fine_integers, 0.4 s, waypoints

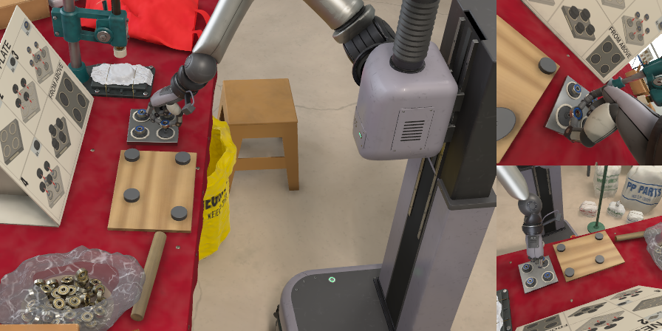R 511 -230 36, -8 3 -100, 90 -43 -8, 11, tips 15 23 90, 14 54 92, 5 38 53, -9 35 47. Base. Camera 586 1229 1322, -13 -71 -70, -99 14 4
51106,-22994,3640,-26035,-16344,755,1072,1470,2284,9041,1448,5444,9192,536,3787,5273,-860,3531,4729,0,0,0

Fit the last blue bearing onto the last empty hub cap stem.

51193,-22870,2199,-25112,-15784,1585,0,1497,2788,8816,1562,4727,8913,537,3739,5313,-857,3495,4800,2,-3,1
